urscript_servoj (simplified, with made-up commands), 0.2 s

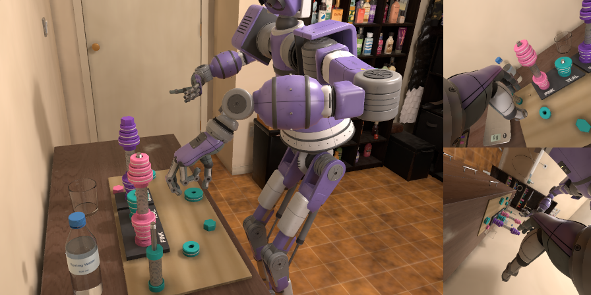R joints -42 56 37 107 -21 59 -14, 328 -352 204, 94 30 -15, -30 95 0, 96, tips 15 -12 123, 21 106 124, 4 106 125, -13 107 122. L joints 95 85 -84 112 66 -52 36, 471 381 217, 0 0 -100, -100 -1 0, 50, tips 15 -15 125, 24 -79 126, 6 -79 125, -10 -40 66. Torso joints 486. Base. Camera 666 1133 677, -30 -85 -42, -95 32 3
right: servoj([-0.7348, 0.9755, 0.6544, 1.8755, -0.3585, 1.0311, -0.2507])
right: rq_move(0)
right: set_thumb([0.015, -0.012, 0.123])
right: set_index([0.021, 0.106, 0.124])
right: set_middle([0.004, 0.106, 0.125])
right: set_ring([-0.013, 0.107, 0.122])
left: servoj([1.6571, 1.4802, -1.4598, 1.9536, 1.1441, -0.9080, 0.6286])
left: rq_move(123)
left: set_thumb([0.015, -0.015, 0.125])
left: set_index([0.024, -0.079, 0.126])
left: set_middle([0.006, -0.079, 0.125])
left: set_ring([-0.010, -0.040, 0.066])
set_torso([0.486])
set_base([0.000, 0.000, 0.0000])

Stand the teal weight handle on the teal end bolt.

left: servoj([1.6679, 1.4057, -1.4305, 1.7350, 1.2625, -0.8940, 0.4383])
left: rq_move(122)
left: set_thumb([0.015, -0.014, 0.125])
left: set_ring([-0.010, -0.041, 0.066])
